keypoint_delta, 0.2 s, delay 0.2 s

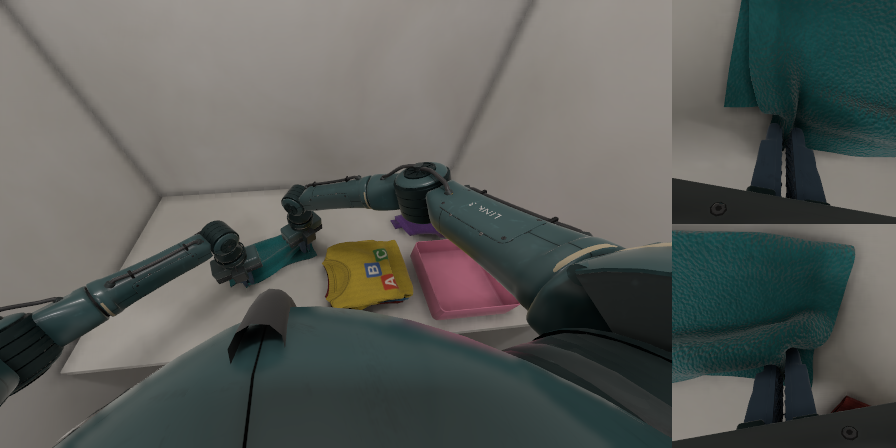R -98 595 401, -1 100 0, 75 1 66, 4. L -253 600 290, -1 100 0, 89 0 46, 6. Base. Head -14 50. Camera 1401, 0 77 64, 100 0 0

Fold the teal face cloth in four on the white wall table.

R498481509503501502497501496 L491480515496499497505499502 B500500500
